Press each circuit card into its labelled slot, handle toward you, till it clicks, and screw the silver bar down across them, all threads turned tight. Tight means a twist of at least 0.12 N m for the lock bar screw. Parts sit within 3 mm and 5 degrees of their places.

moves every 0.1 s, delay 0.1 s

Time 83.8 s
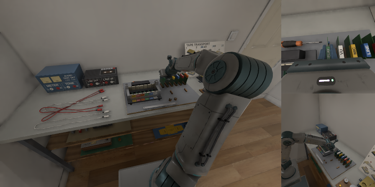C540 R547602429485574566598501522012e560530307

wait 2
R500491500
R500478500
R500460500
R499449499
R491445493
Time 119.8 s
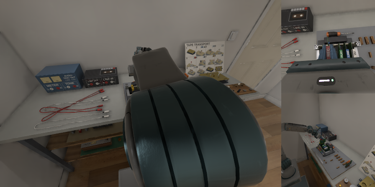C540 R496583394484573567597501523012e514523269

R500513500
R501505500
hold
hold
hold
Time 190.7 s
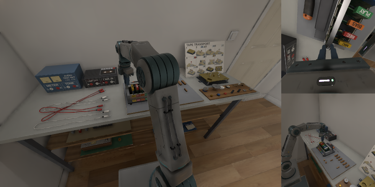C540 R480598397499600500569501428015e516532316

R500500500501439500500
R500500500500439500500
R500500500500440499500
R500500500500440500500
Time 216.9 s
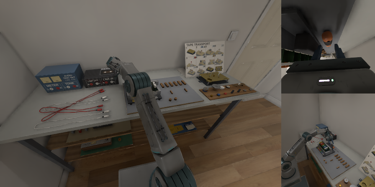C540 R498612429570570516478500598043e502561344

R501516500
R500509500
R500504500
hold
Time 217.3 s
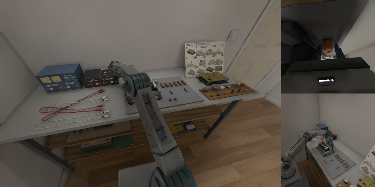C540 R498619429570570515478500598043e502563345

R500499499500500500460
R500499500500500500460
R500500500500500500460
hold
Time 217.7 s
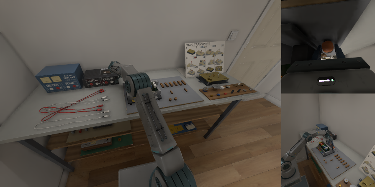C540 R498619429570570515478500598043e502563345

hold
R500500500500500500460
hold
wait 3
R500495500
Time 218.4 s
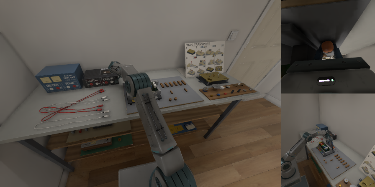C540 R498620429570570515478500598033e502563345

R500490500
R500481500
R500474500501500501500
R499462500504501504500
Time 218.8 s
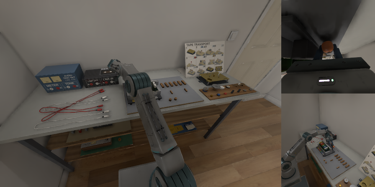C540 R498615429570570515478500598033e502562345

R499453500507502509500
R498442501511505517500
R498436501514507523500
R503434498515508526500
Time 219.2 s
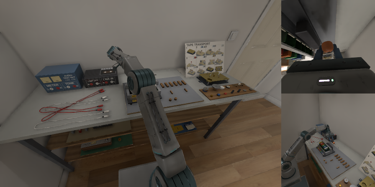C540 R497591429555581522486483598033e507553339

R510438494515509527500
R519447489513510527500
R525458486511510528500
R528467485509510529500
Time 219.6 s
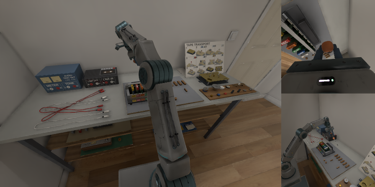C540 R502571427529590532506465594033e517542332

R529471484507510529500
R529474484505511529500
R528476484504511530500
R529479484502510530500
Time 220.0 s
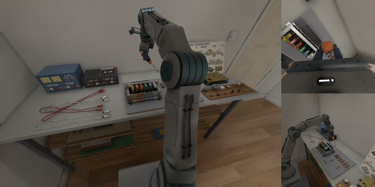C540 R515559420492592539538466586033e535529313

R529482483500510530500
R527487483498509530500
R525491485498509529500
R520498488497507524500
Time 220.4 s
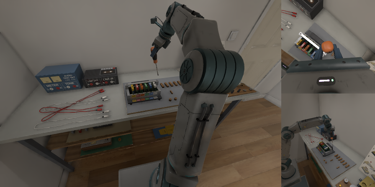C540 R526553413461582541559488580033e543525303

R515505491497504517500
R510509494498502509500
R507508496
R503505497
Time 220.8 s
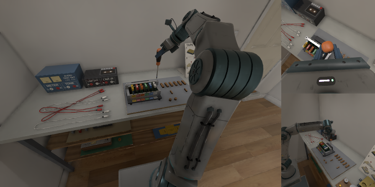C540 R531555410450576541563500577033e546525300

hold
hold
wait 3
R500500500500500501500
hold
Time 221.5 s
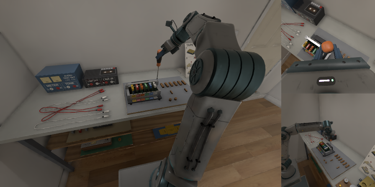C540 R531556410450577541563500578033e545525300

hold
R500499500
hold
R500501500
R500505500501499500500
R500507500
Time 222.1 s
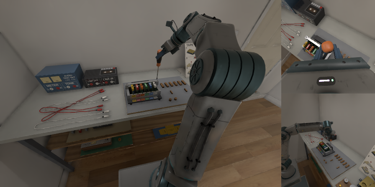C540 R531556410450576541563500578033e546525300

R500507500
R500505500
hold
R501504501
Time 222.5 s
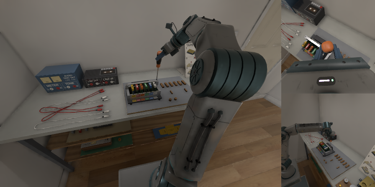C540 R531558410449575542563499578033e545524300

hold
hold
R500504501499508500500
R501504502499516500500
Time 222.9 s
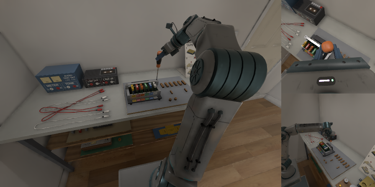C540 R531558410450575543565500576033e545524299

R500504501500520499500
R501503501499520499500
R501503501499520500500
R501503501499520500500
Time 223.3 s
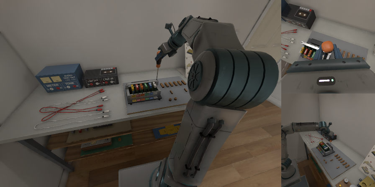C540 R531558411462575554581499558033e541522293

R501503501499521500500
R501503501499521500500
R502504501498521500500
R502504501498520501500
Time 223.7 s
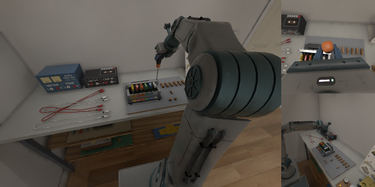C540 R532558411480575563595499531033e537521286

R501504501498516501500
R501504500499512500500
R500504500499509500500
R501504500499508501500
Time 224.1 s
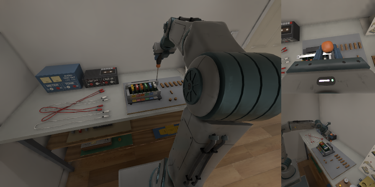C540 R532558411491575565599499515033e536521285

R501504500498508501500
R500504500498508500500
R500504500498508500500
R501504500498508501500
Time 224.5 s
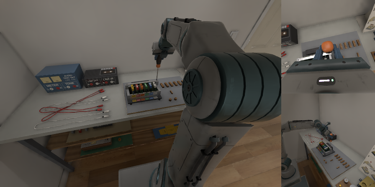C540 R532558411497575566600499506033e535521284

R501504500498508501500
R500504500498508501500
R500504500498508500500
R501504500498508501500
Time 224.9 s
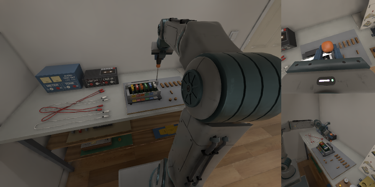C540 R532558411502575566600499498033e535521284

R501504500498508501500
R501504500498509501500
R500504500499509501500
R500504500499508501500
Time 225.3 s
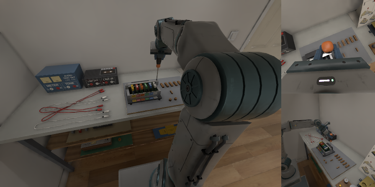C540 R532558411509575565599500487033e535521285

R500504500498508501500
R500500501500498500500
R500500500500496500500
hold
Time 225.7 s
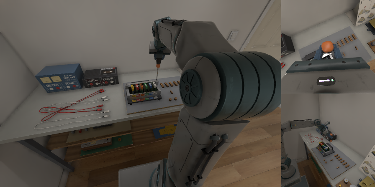C540 R532558411509575565599500487033e535521285

hold
hold
R499494500500494500500
R496488500500487500500
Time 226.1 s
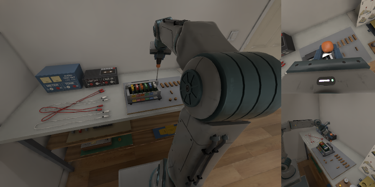C540 R532558411509575565599499487033e535521285

R488481498500477500500
R477479496500470500500
R464486493500466500500
R454495491500465500500
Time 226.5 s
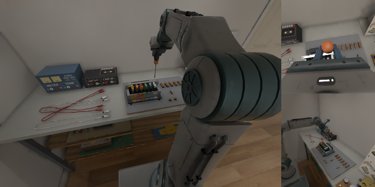C540 R524551409483576563597499526033e535521285

R448501489500465500500
R448501488500465500500
R449501487500465500500
R450501487500465500500
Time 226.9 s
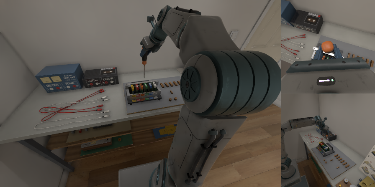C540 R506551405459576551577499564033e536521288

R450501487500465500500
R452502486500466500500
R459505488500472501500
R469507491500480501500
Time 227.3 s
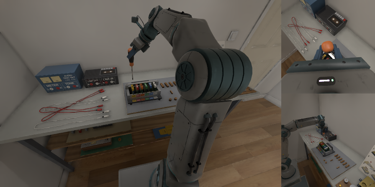C540 R485552399439576524536499593033e537524299

R479509494500490500500
R487510497
R494507498
hold
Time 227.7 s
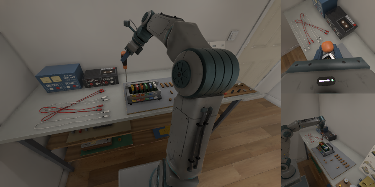C540 R478556397437576519527499596033e536525302

hold
hold
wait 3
R501503500499500500500
R501507500499500501500
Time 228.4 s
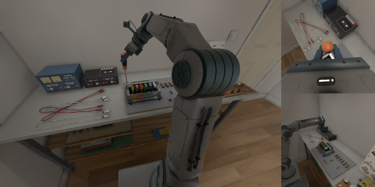C540 R478556397437576519528499596033e536524302

R501509500
R501507500
R500504499
R500505500
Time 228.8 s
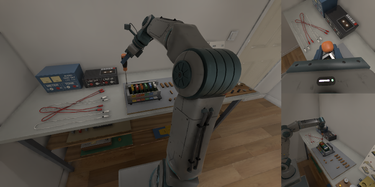C540 R479558398436575519528500596033e536524301

hold
hold
R500505501499507499500
R500504502499515499500
R500504501499520499500
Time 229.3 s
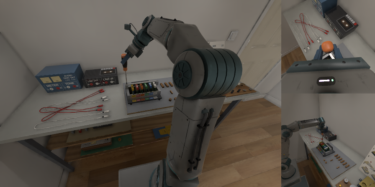C540 R479558398437575522533500594033e535523298

R500505502499520499500
R500504501499520500500
R500504501499520499500
R500504501498521499500
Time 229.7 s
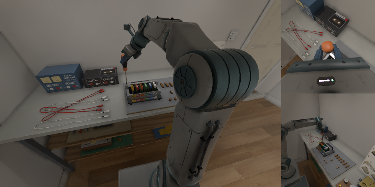C540 R479558398446575539558500582033e533522289

R501504502498521500500
R501505501498520500500
R501505501498520500500
R500505501498520500500
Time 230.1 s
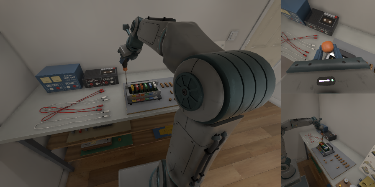C540 R479558398459575552578500563033e532521284

R501505501498520500500
R501505500498520500500
R501505500498521500500
R500505500498521500500
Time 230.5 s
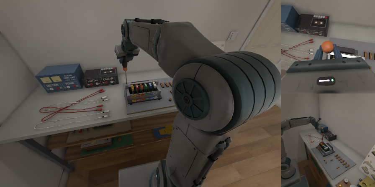C540 R479558398472575560591500542033e531521283

R500505501498520500500
R501505501498520500500
R501505501498520501500
R501504500498521501500
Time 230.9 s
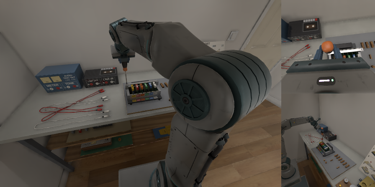C540 R479558399492575566599500512033e530521285

R500504500498521500500
R501504500498521501500
R501504500499521501500
R501504500499521501500
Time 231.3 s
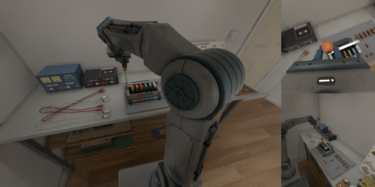C540 R480558399510575565599501484033e527522291

R501504500499521501500
R501504500499521501500
R501504500499521501500
R500504500499521501500
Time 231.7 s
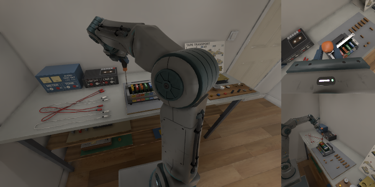C540 R480558398527575560591501458033e523525300

R501504500499521501500
R500504499499517501500
R500504500499512501500
R500504500499508501500
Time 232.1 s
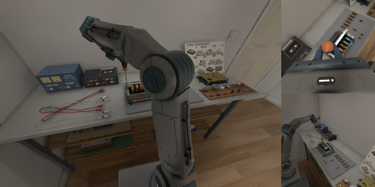C540 R481558398540576552579500439033e519527305

R500504500499508501500
R500504500499508501500
R500504499499509501500
R500504500499509501500
